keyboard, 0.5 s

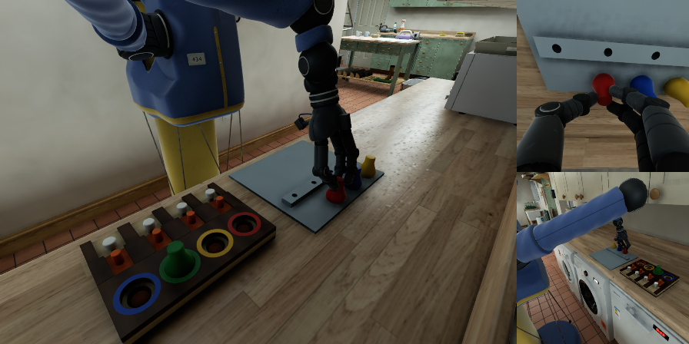R 190 332 487, 27 94 -21, 71 -4 70, 16, tips 0 -20 176, 15 19 178, -15 18 178. Camera 1310, 0 54 84, 100 -1 0

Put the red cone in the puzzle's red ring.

> a63 r42 s32 x15 thumb 0 1 0 index 0 -1 0 middle 0 -1 -1
